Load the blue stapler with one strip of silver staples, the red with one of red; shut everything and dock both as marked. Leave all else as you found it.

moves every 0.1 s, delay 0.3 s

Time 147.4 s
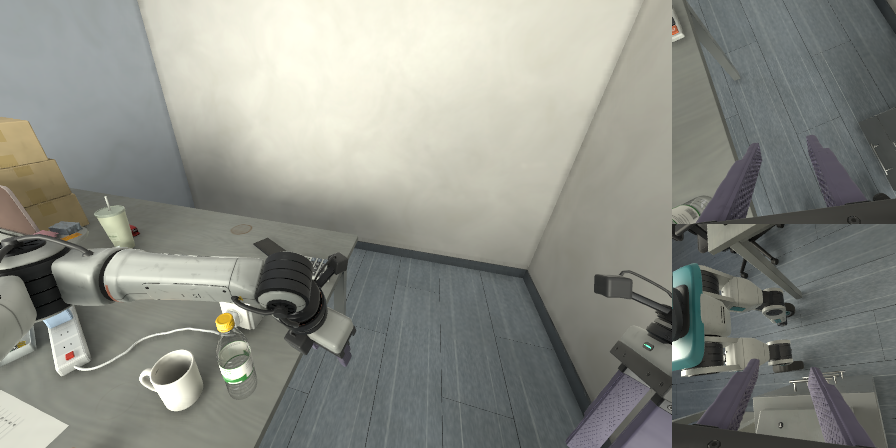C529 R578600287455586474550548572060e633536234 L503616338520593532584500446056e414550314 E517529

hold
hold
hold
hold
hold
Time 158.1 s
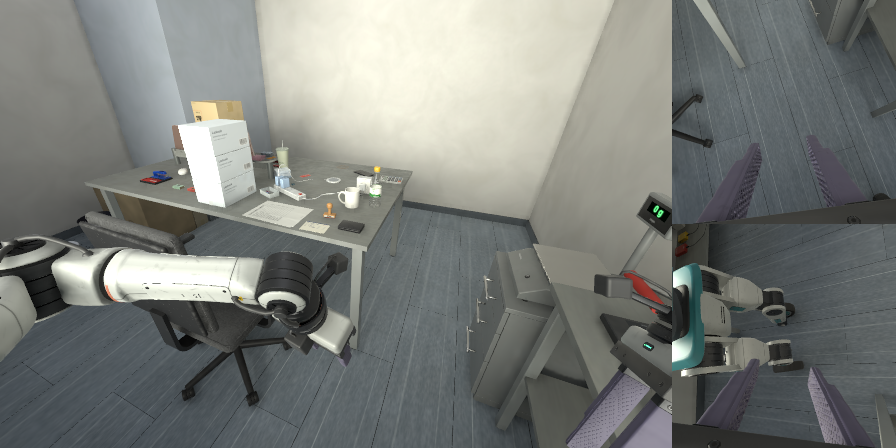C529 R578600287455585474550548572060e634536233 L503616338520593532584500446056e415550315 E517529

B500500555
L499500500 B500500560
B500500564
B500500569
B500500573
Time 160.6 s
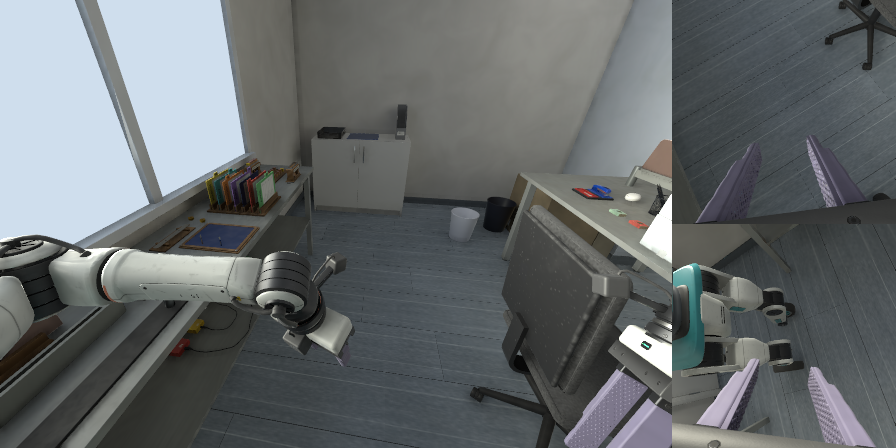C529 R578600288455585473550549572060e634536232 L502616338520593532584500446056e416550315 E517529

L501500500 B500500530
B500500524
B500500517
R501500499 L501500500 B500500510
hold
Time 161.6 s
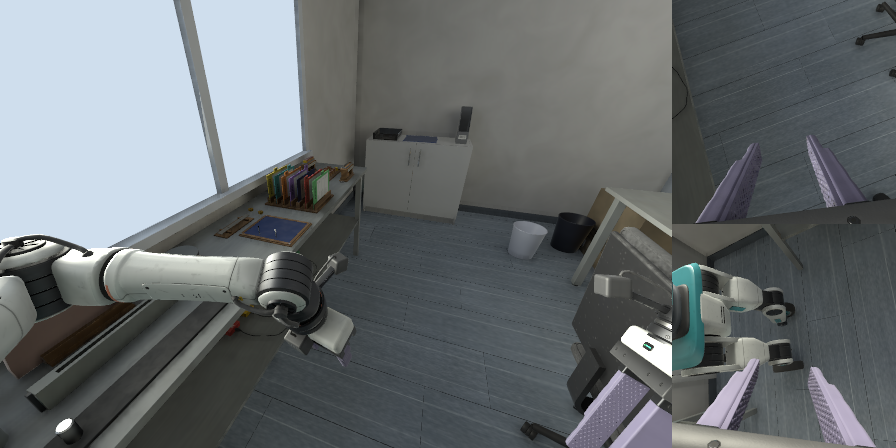C529 R578600287455586474550548572060e633536234 L503616338520593532584500446056e414550314 E517529

B524500500
B527500500
B531500500
B535500500
B539500499
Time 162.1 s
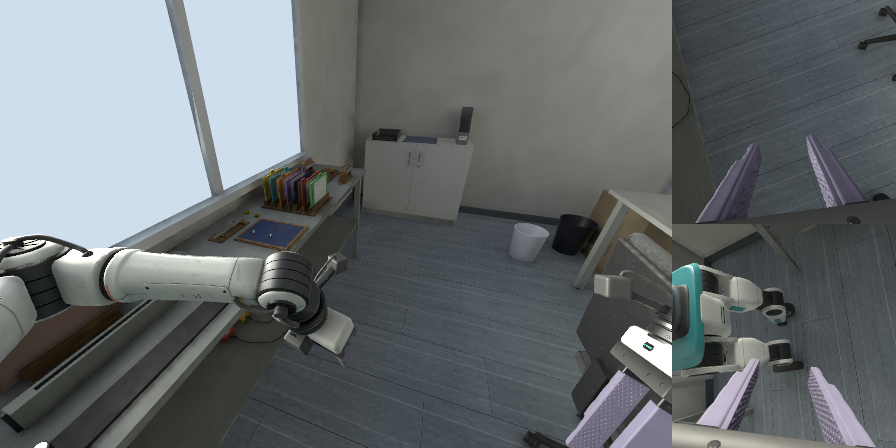C529 R578600287455586474550548572060e633536233 L503616338520593532584500446056e414550313 E517529

B542500499
B546500500
B549500500
B553500499
B556500499
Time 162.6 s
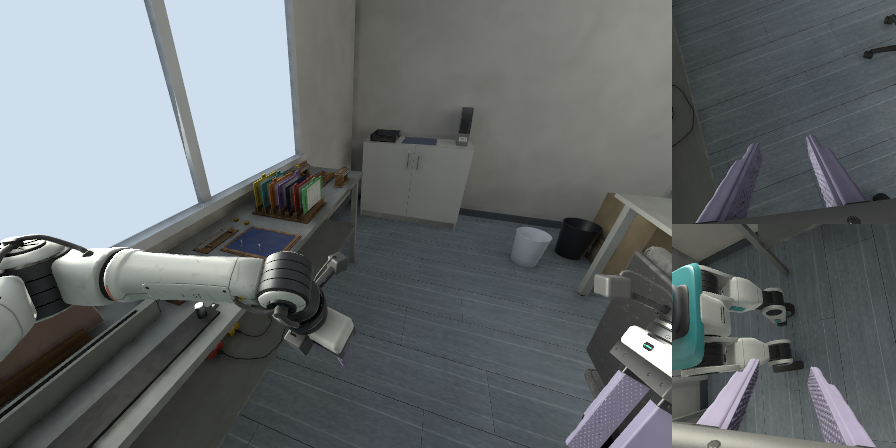C529 R578600287455586474550548572060e633536232 L503616338520593532584500446056e414550312 E517529

B558500500
B560500500
B563500499
B566500499
B568500500
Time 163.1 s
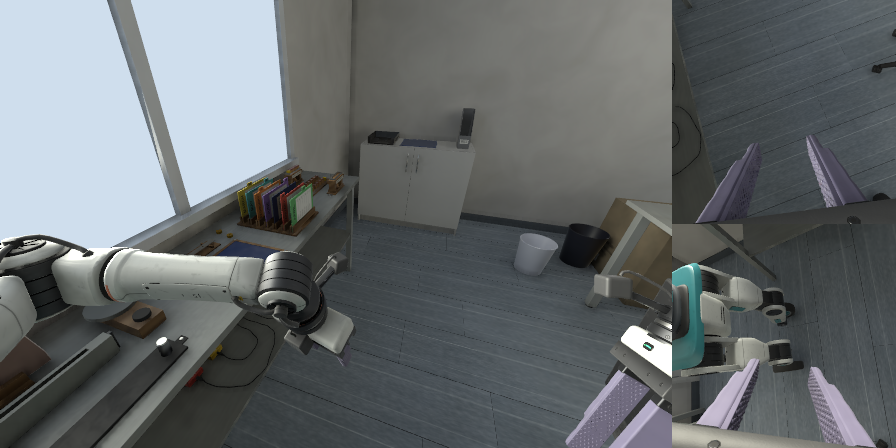C529 R578600287455585474550548572060e632536231 L503616338520593532584500446056e413550311 E517529

B569500500
B570500499
B572500499
B574500499
B574500499
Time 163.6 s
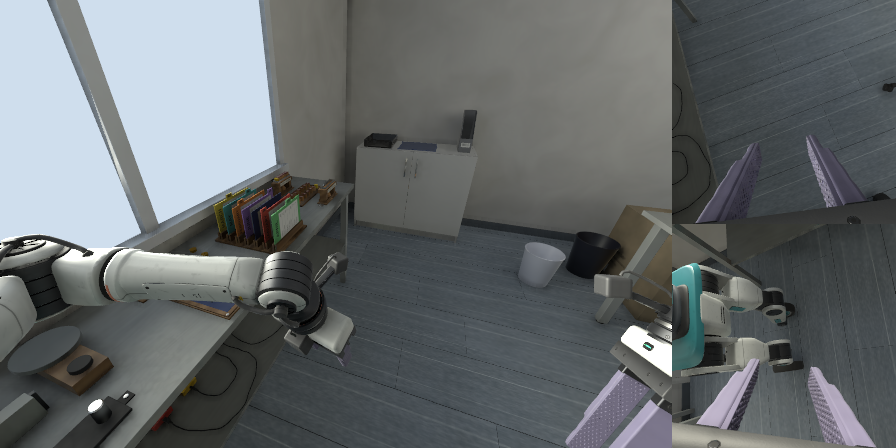C529 R578600287455585474550548572060e633536234 L503616338520593532584500446056e414550314 E517529

B575500499
B575500500
B575500500
B575500499
B575500499
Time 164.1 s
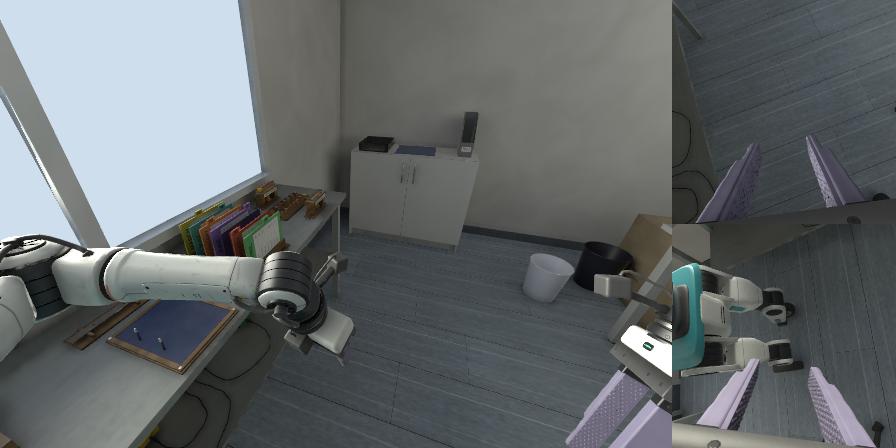C529 R578600287455586474550548572060e632536231 L503616338520593532584500446056e413550310 E517529

B575500499
B574500500
B573500500
B571500499
B569500499
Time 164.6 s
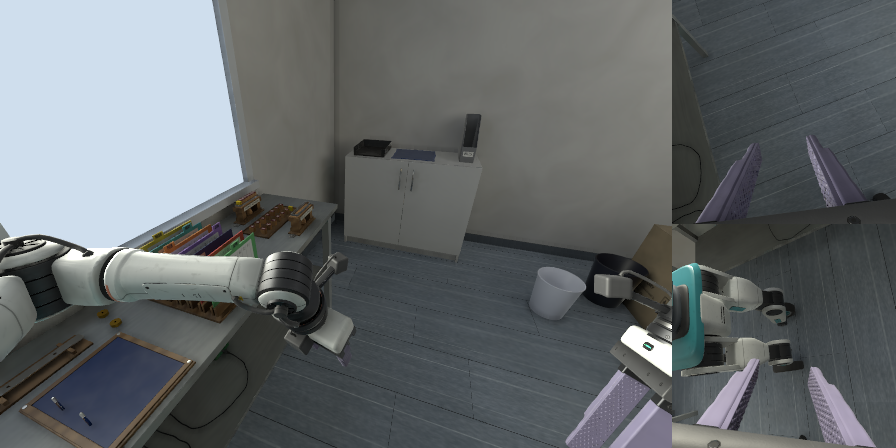C529 R578600287455585474550548572060e632536231 L503616338520593532584500446056e413550310 E517529

B568500499
B566500500
B564500500
B561500499
B559500499
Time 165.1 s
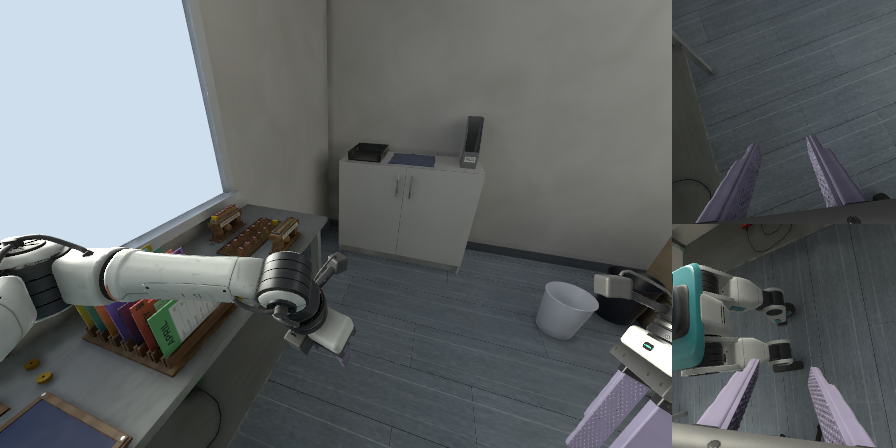C529 R578600287455585474550548572060e632536231 L503616338520593532584500446056e413550311 E517529

B556500499
B553500500
B550500500
B547500500
B544500499
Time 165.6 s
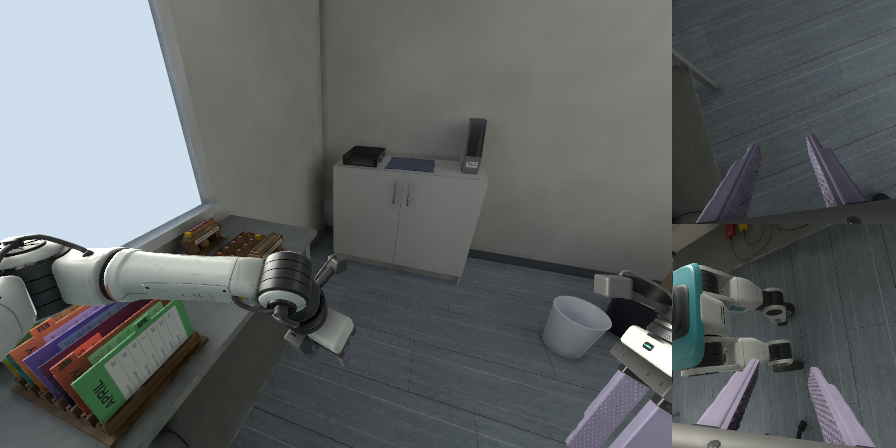C529 R578600287455585474550548572060e632536232 L503616338520593532584500446056e413550311 E517529

B540500499
B536500500
B532500500
B528500500
B524500500
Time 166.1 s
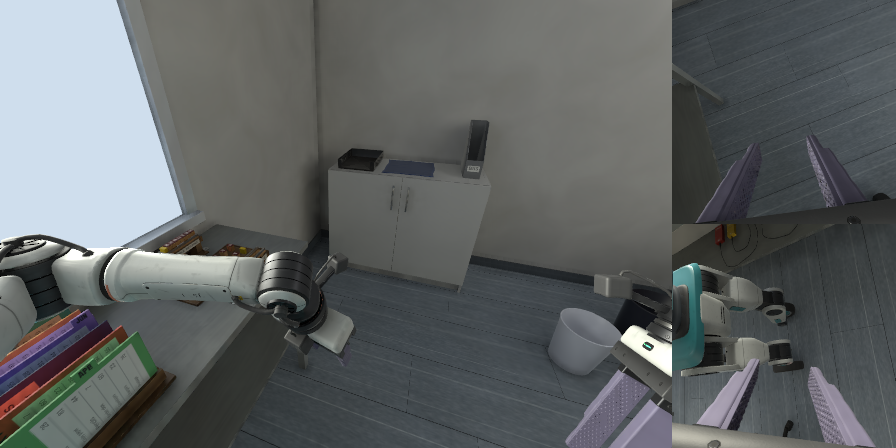C529 R578600287455585474550549572060e633536232 L503616338520593532584500446056e414550312 E517529

B520500500
B516500500
B512500500
B508500500
hold
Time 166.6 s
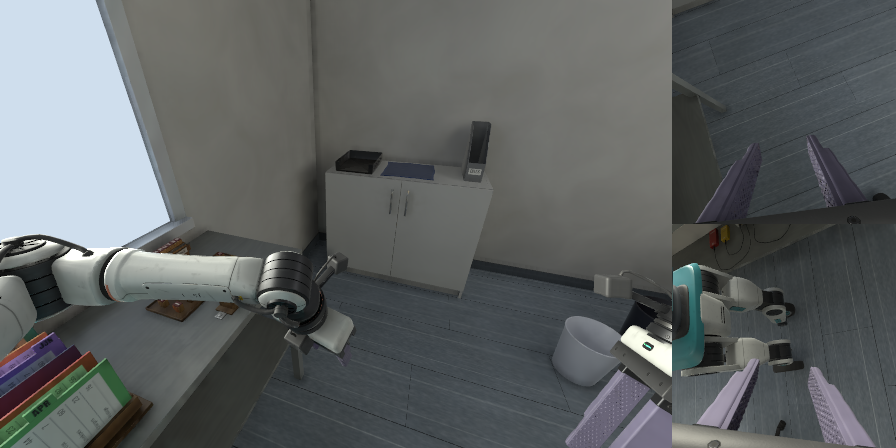C529 R578600287455585474550548572060e633536233 L503616338520593532584500446056e414550313 E517529

hold
hold
hold
hold
B502500500
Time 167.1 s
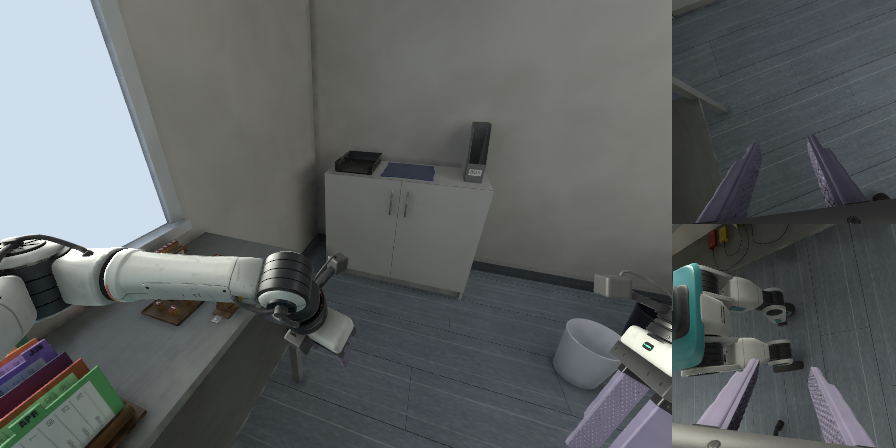C529 R578600287455585474550548572060e633536234 L503616338520593532584500446056e414550314 E517529

B510500500
B523500500
B537500500
B548500500
B556500500
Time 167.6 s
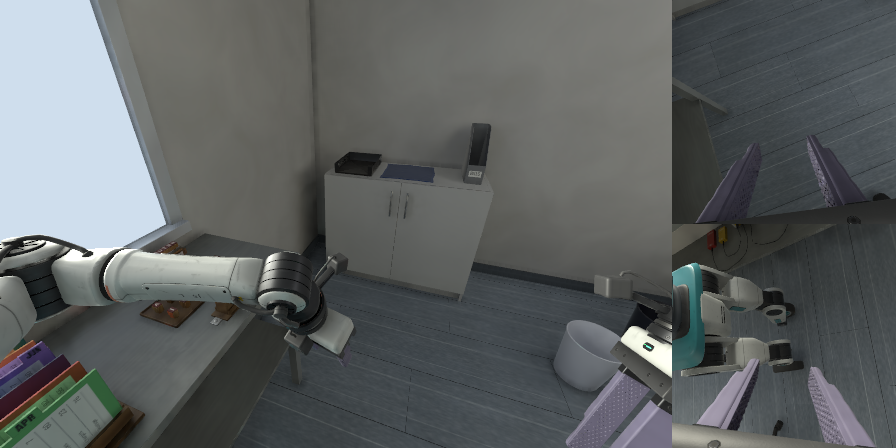C528 R578599288455586474550548572060e633537234 L503615338520593532584500446056e414550314 E517528

B561500500
B562500500
B560500500
B554500500
B545500500
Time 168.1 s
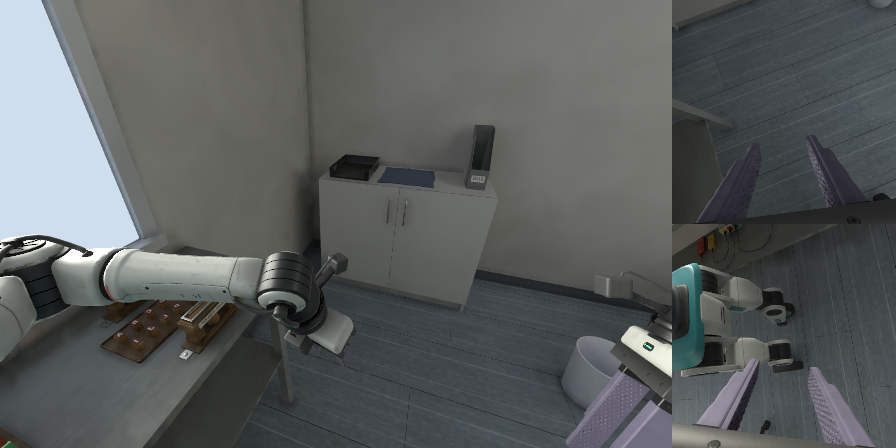C529 R578600287455586474550548572060e632536231 L503616338520593532584500446056e413550311 E517529

B534500500
B522500500
B509500500
B503500498
B505500493
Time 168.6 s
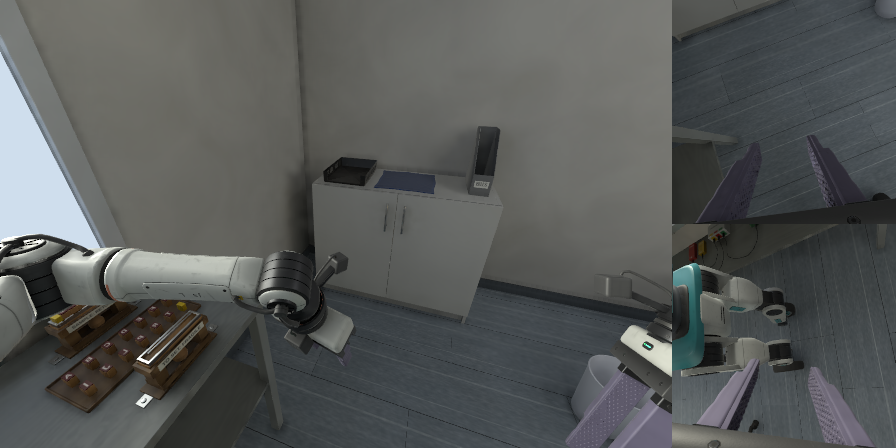C529 R578600287455585473550549571060e633536234 L503616338520593531584500446056e414550314 E517529

B511500487
B516500481
B521500476
L501500500 B525499471
R501500500 B529499466
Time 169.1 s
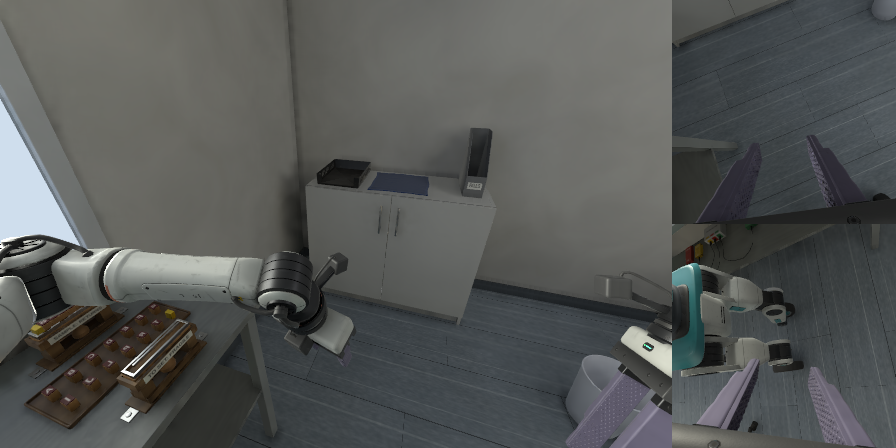C529 R578600287455586474550548572060e633536235 L503616338520593532584500446056e413550313 E517529

B533499461
B537499456
B541498452
B544498447
L501500500 B548497443
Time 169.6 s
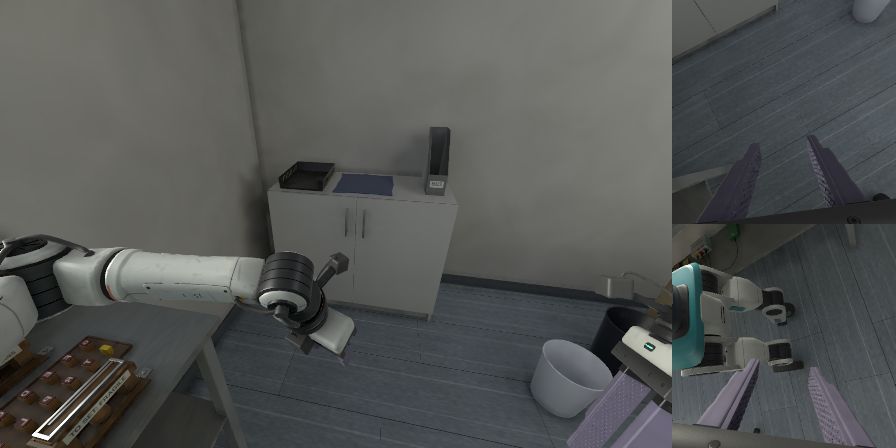C529 R578600287455586474550548572060e633536235 L503616338520593532584500446056e412550311 E517529

B551497439
B554497436
B557496432
B560496429
R501501499 B562496426
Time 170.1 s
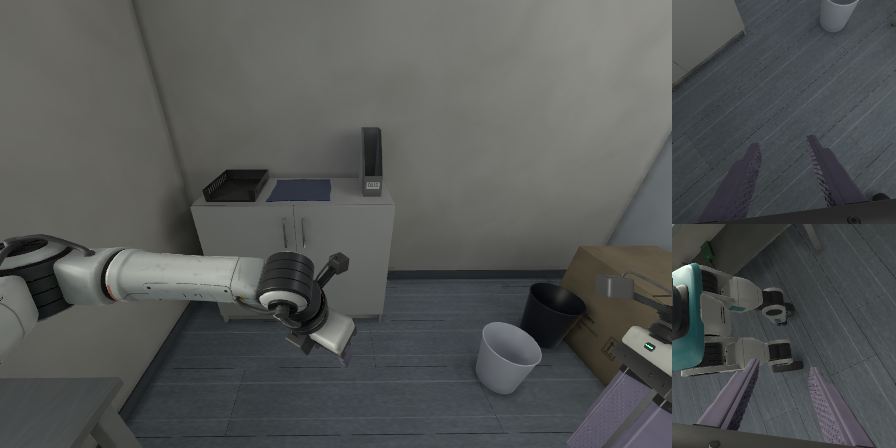C529 R578600287455586474550548572060e634536234 L503616338520593532584500446056e415550314 E517529

B564495423
B566495421
R501500500 L501500500 B568495419
B569495417
B570494416
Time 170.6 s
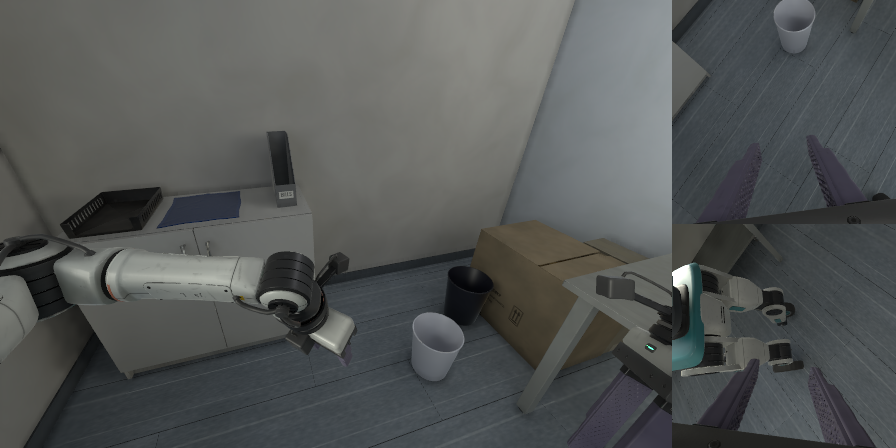C529 R578600287455586474550548572060e632536235 L503616338520593532584500446056e411550308 E517529

B571494415
B572494415
B572495414
B571495414
B571494415
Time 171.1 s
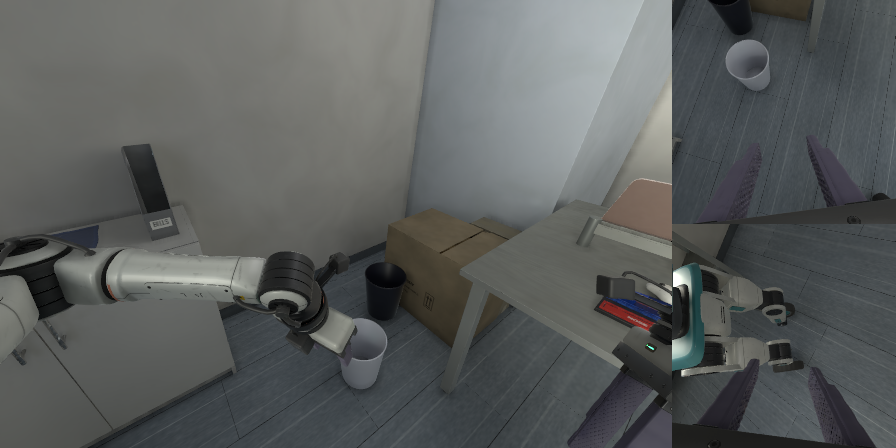C529 R578600287455586474550548572060e632536234 L503616338520593532584500446056e410550308 E517529

B571494416
B570495417
B568495418
B567495420
B565495422
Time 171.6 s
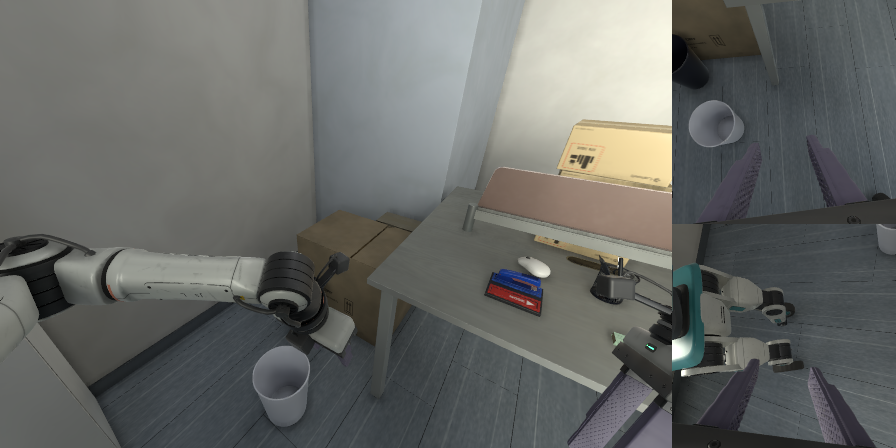C529 R578600287455585474550548572060e632536234 L503616338520593531584500446056e410550308 E517529

B563496424
B561496427
B559496430
B556496433
B553497437
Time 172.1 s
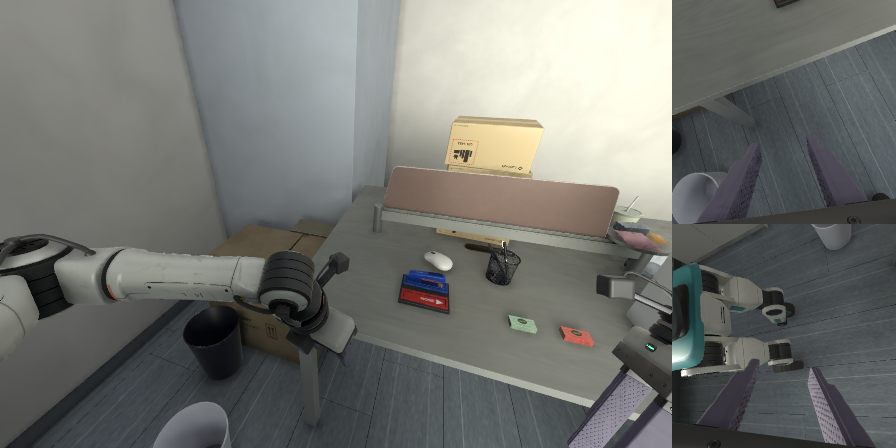C529 R578600287455585474550548572060e632536234 L503616338520593531584500446056e411550308 E517529

B549498441
B546498445
B543498449
R500500500 B539498454
B535499458
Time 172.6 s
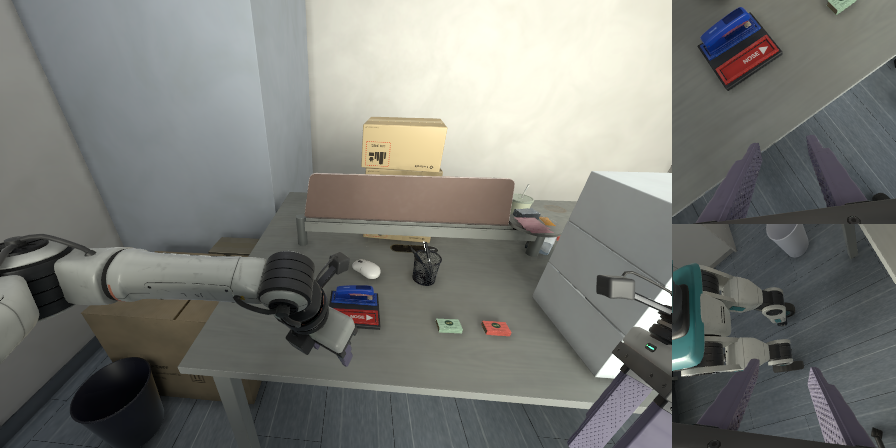C529 R578600287455585474550548572060e632536234 L503616338520593531584500446056e412550310 E517529

B531499463
B527499468
L499500500 B522499473
B518500478
R499500500 B514500484
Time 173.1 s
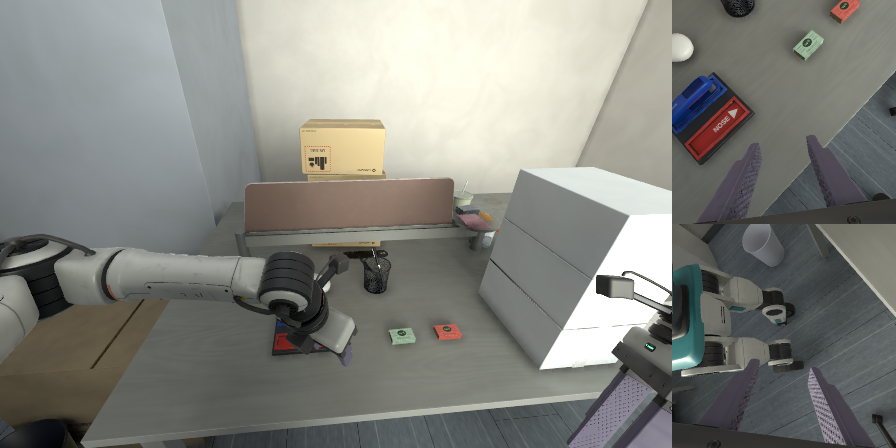C529 R578600287455585474550548572060e633536234 L503616338520593532584500446056e413550312 E517529

B509500490
B504500495
L499499499
hold
hold
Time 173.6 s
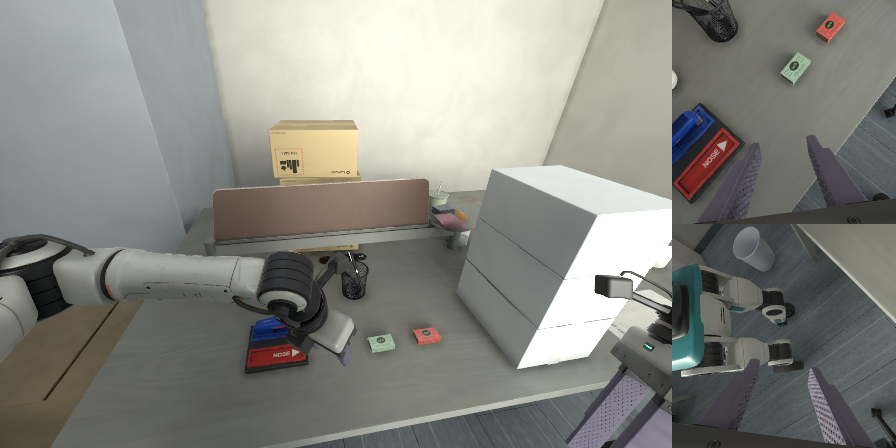C529 R578600287455585474550549572060e633536234 L503616338520593532584500446056e414550313 E517529

hold
L496499502499496497500
L491497505497491493500
L484495509495486489500
L479493512493482485500
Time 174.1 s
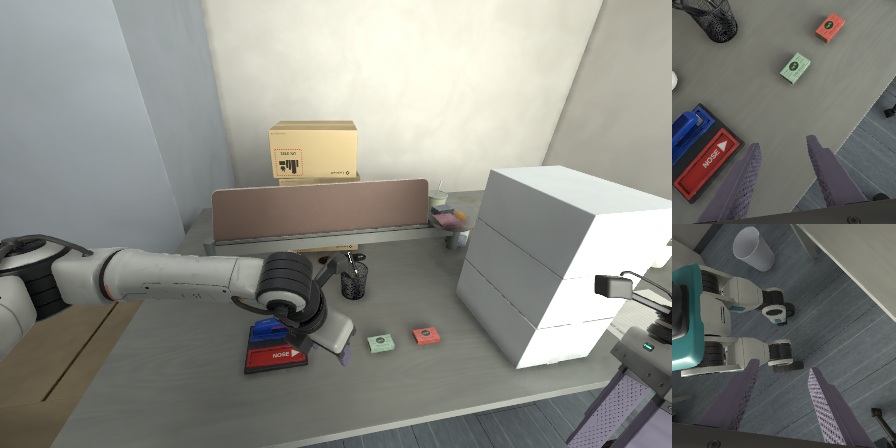C529 R578600287455585474550548572060e633537234 L503616338520593532585500447056e414550314 E517529

L476492514491478482500
L475492514489476481500
L474492515488476482500
L473492516487477482500
L473491516486478482500
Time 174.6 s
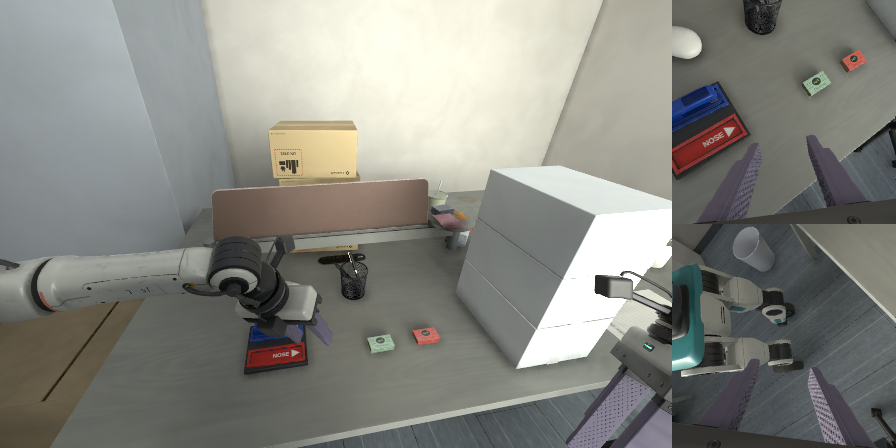C529 R578600287455585474550548572060e633537234 L492612344534589529593471478056e399551305 E517529

L473491515485478482500
L474492515484478482500
L474492515483478482500
L474492515481479483500
L474491515481480483500
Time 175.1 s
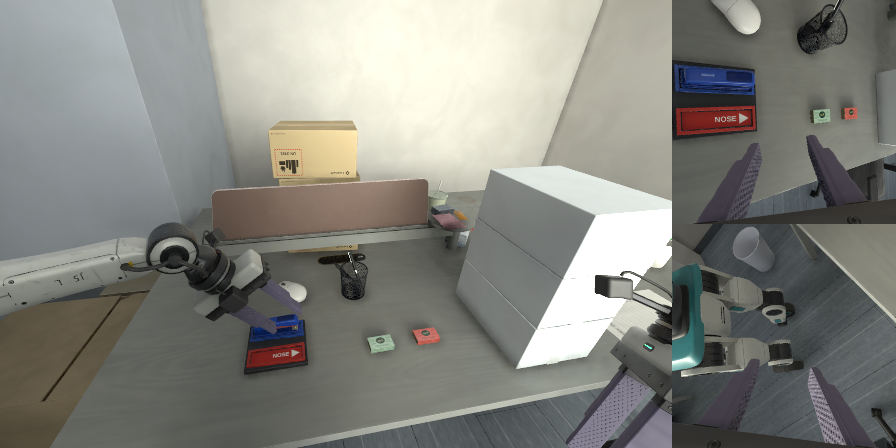C529 R578600287455585474550548572060e633537234 L479608352551583525580444524056e384549291 E517529

L474491515480481483500
L473492515479482483500
L474492515478483483500
L474492515477483484500
L475491515477484484500
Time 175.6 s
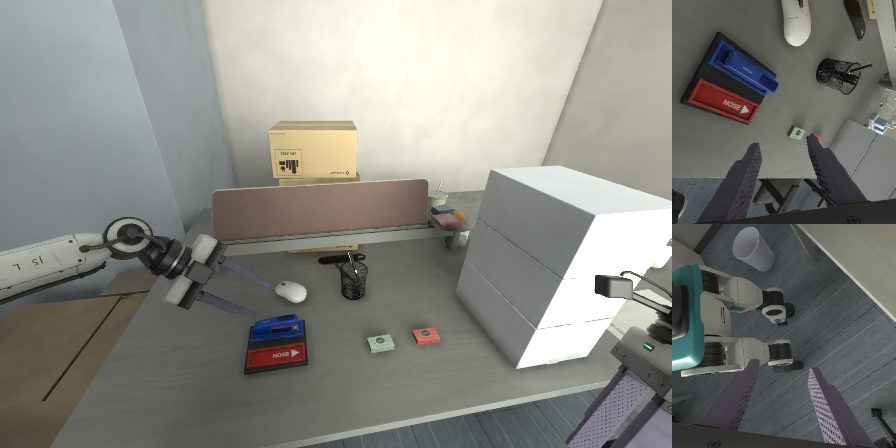C529 R578600287455585474550548572060e633537234 L464603360567571521541441570056e379547283 E517529

L475491515477485485500
L476492514477486486500
L478493513479488487500
L483495510483492490500
L489497506489495494500
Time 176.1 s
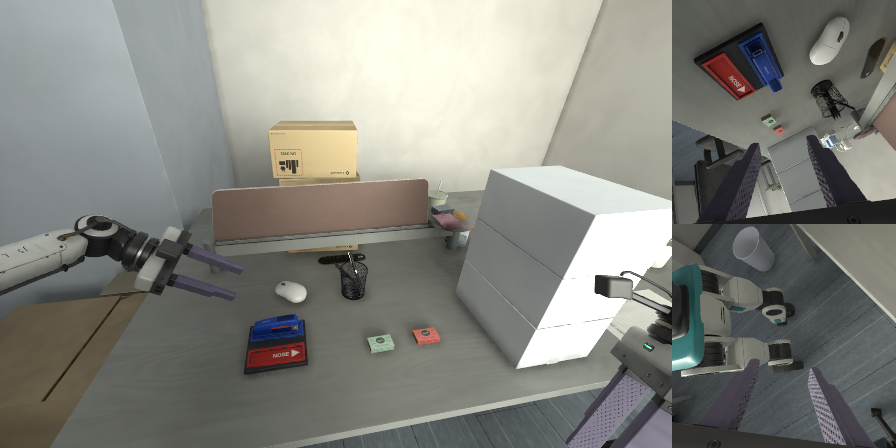C529 R578600287455585474550548572060e633536234 L450599368581556517500472596056e380549285 E517529

L495498503495497497500
L498499501498499499500
hold
hold
L501501500
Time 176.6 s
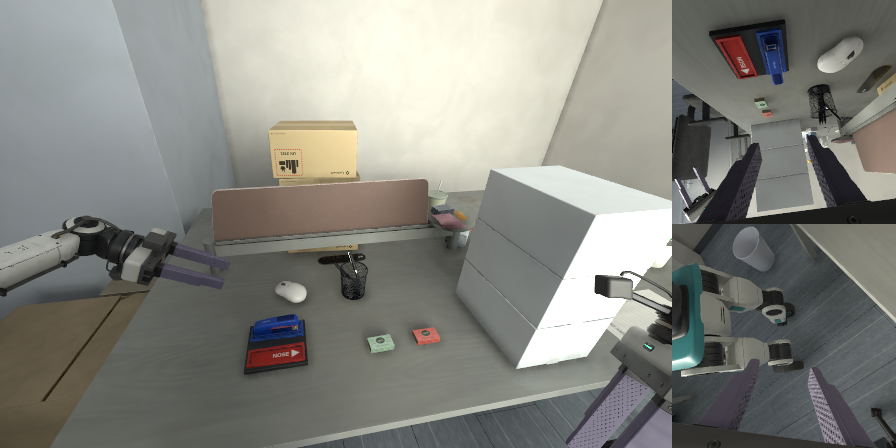C529 R578600287455585474550548572060e633536234 L442596373587547515484500599056e383552289 E517529

L500502500
Re500502500 L500504500e500500501
R500499500e500505500 L500507500e499503500
Re500506499 L500509500e499507498
Re500507500 L500510500e499511499
Re500509500 L500513500e500513500
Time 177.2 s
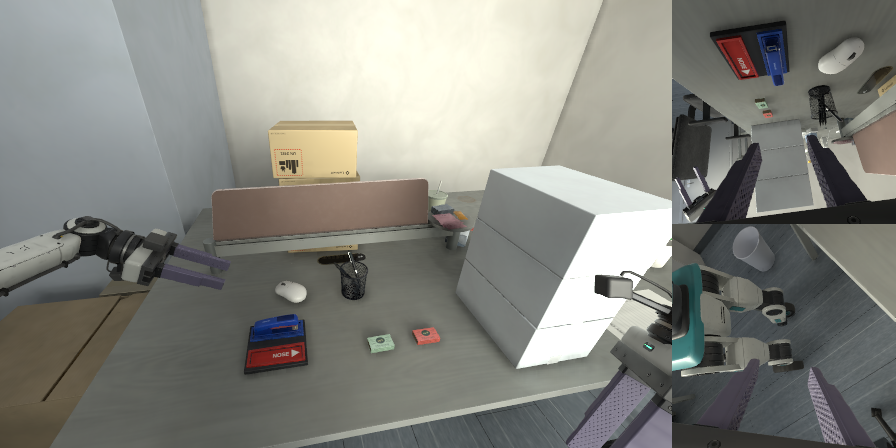C529 R578599287455585474550548572060e633536234 L442596373587547514484500599056e384552289 E517529

Re500511500 L500516500e500516500
Re500511500 L500517500e500517500
Re499512500 L500519500e500519499
Re499513501 L500520500e500521499
Re499513501 L500520500e500520499
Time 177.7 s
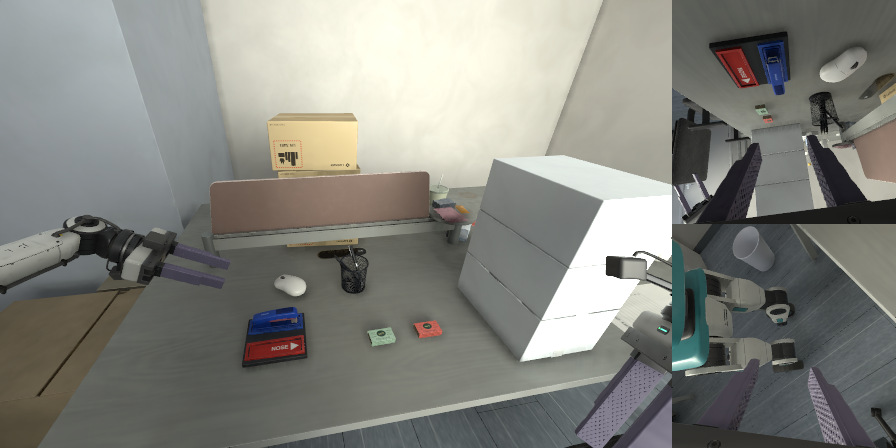C529 R578592287455586474550548572060e633534234 L442596373587547514484500599056e384551289 E517529

Re499512501 L500521500e500519500
Re498513501 L500522500e500520500
Re498514501 L500522500e500522500
Re498515502 L500521500e500522499
Re498514502 L500520500e500521499
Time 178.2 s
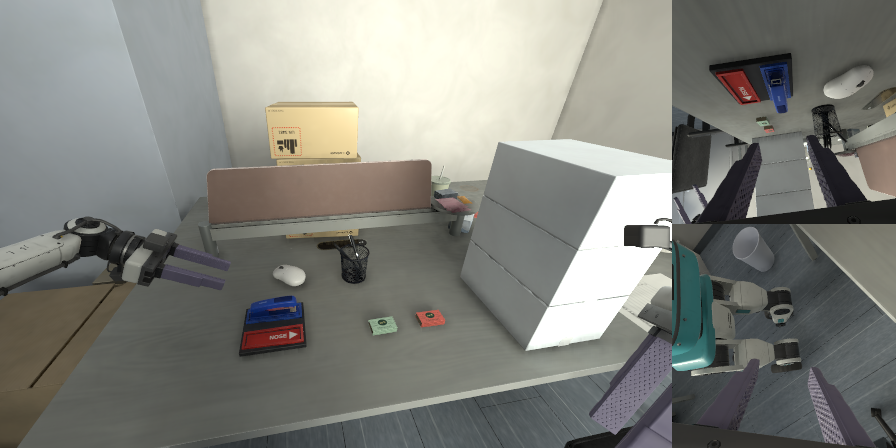C529 R578583287455586474550548572060e633531234 L442597373587547514484500599056e384552289 E517529

Re498513502 L500519500e500520500
Re498512502 L500518500e499519500
Re497511502 L500516500e499518499
Re498510502 L500514500e499515499
R500501500e499508502 L500512500e500512500
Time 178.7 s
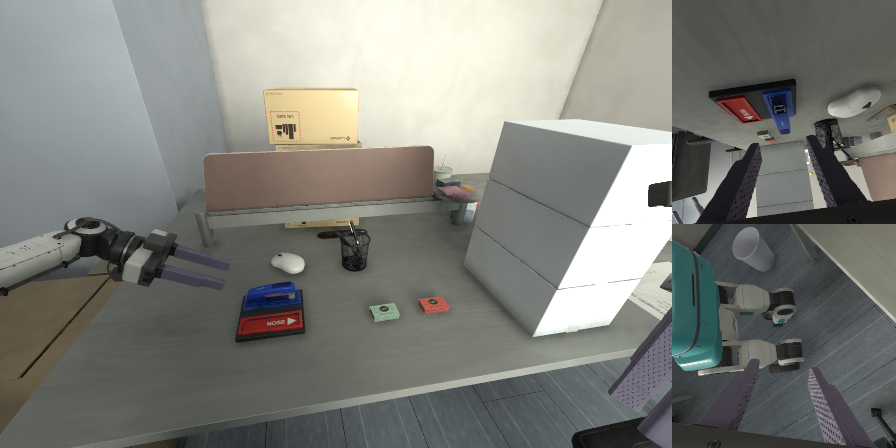C529 R578570287455586474550548572060e632526235 L442597373587547514484500599056e384551289 E517529

Re499506501 L500510500e500510500
L500508500e500508500
L500506500e500505500
Le500502500
hold
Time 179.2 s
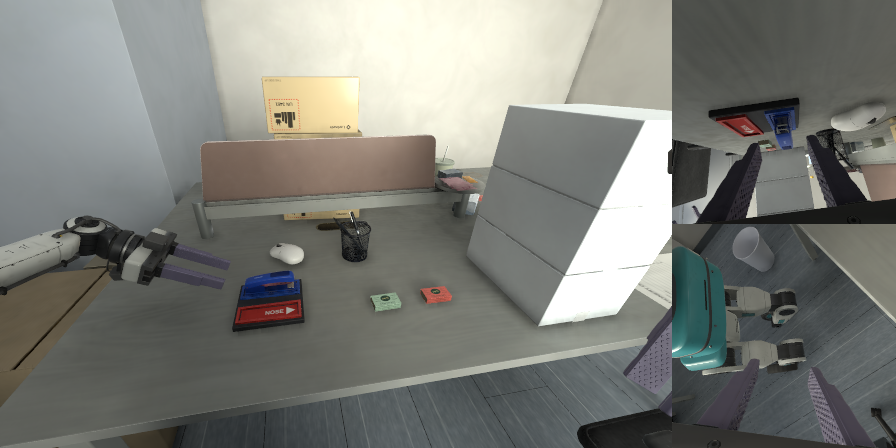C529 R578563287455586474550548572060e631524236 L442596373587547514484500599056e384552289 E517529

hold
L505503500
L511507501
L520512503
L526514504500500501500
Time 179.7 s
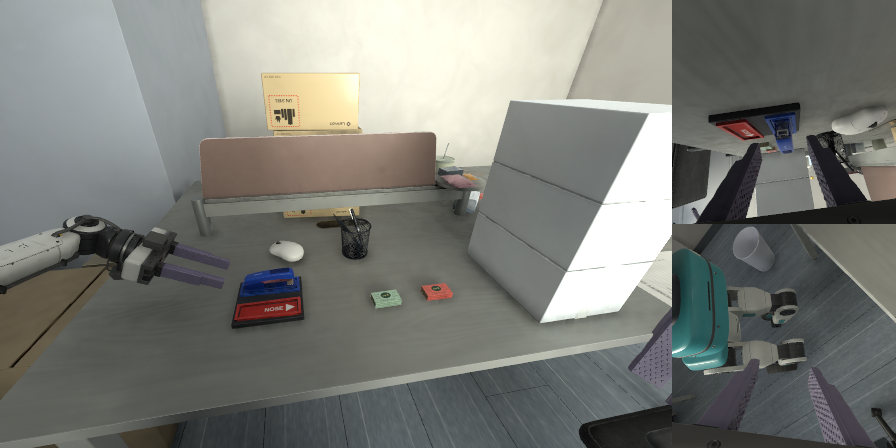C529 R578560287455585474550548572060e630522236 L442596373587547514484500599056e384551289 E517529

L523512503
L515508502
L507505501
L502502500
hold
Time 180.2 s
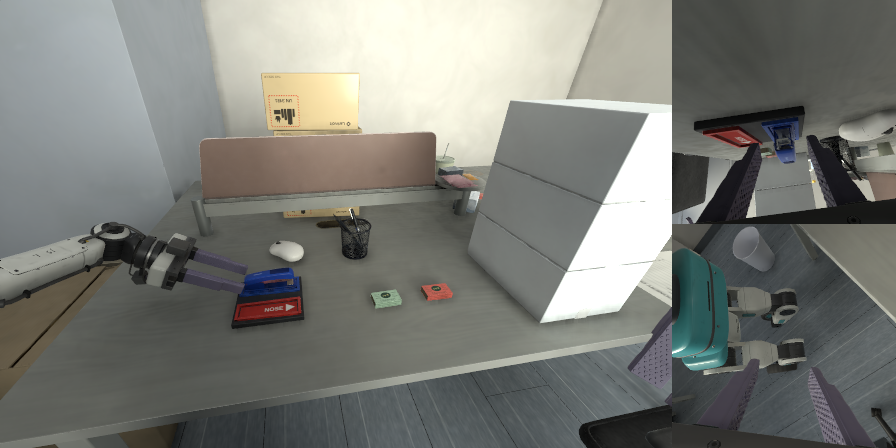C529 R578561287455585474550548572060e630522236 L452601374587547514484500599056e386553292 E517529

hold
L500500500500500500461
hold
hold
hold
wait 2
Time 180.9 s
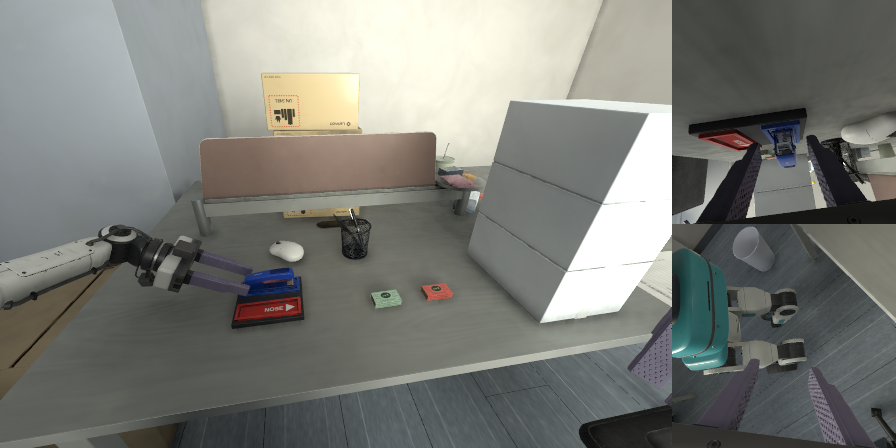C529 R578561287455585474550548572060e630522236 L454602375587547514484500599056e386554292 E517529

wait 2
L500496500500500500490
L500490500
L500482501
L500478500
L500480500
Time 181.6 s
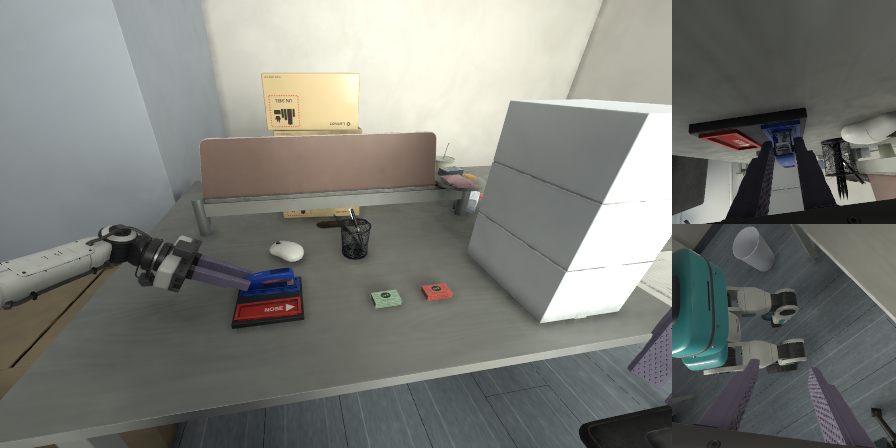C529 R578561287455585474550548572060e630522236 L454602374587548514484500599024e386553292 E517529

L500487500
L500493500
hold
hold
hold
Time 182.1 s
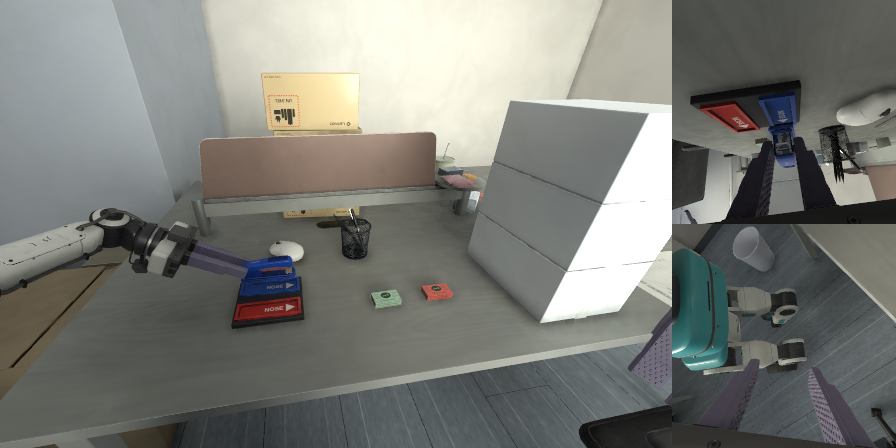C529 R578561287455585474550548572060e630522236 L454593375587548514484500599024e385551291 E517529

L499492500
L496484497501500502500
L486475488504501507500
L474471479507503512500
L464472471510504516500
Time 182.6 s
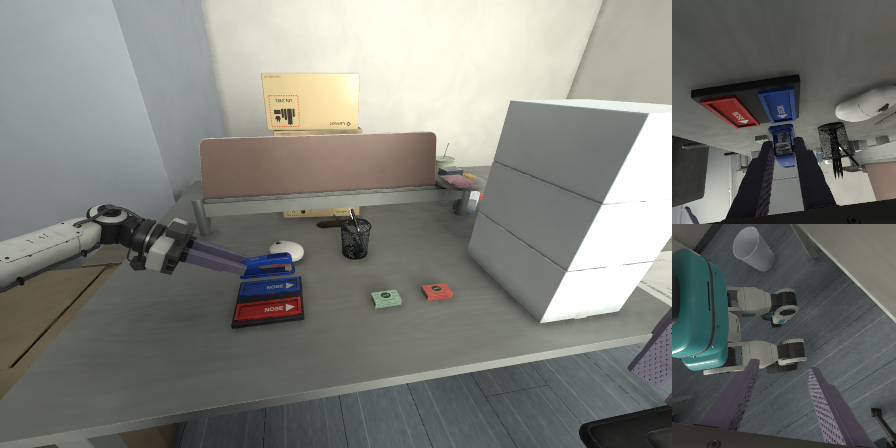C529 R578561287455585474550548572060e630522236 L454590374587548514484500599024e385550291 E517529

L459477467511505518500
L457478465510506519500
L456479464509507520500
L456479464509508521500
L457479465509508521500
